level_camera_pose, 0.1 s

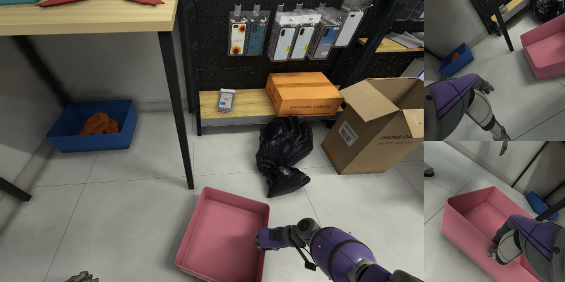R 199 803 170, 0 100 0, -98 0 18, 0, tips 16 37 123, 20 50 124, 6 48 125, -13 46 121. L -329 637 -5, 1 99 -17, 8 -17 -98, 96, tips 15 12 123, 21 -106 124, 4 -106 125, -13 -107 122. Base. Head -5 48. Camera 920, 0 74 67, 100 0 0
R550701292500600500402500518000t500500500i500500500m500500500r500500500 L418659249501599483508483402096t500500500i500500500m500500500r500500500 B500500500 E500500

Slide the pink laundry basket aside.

R550701293500600500402500518000t501527488i499484492m500492496r501497498 B495467500
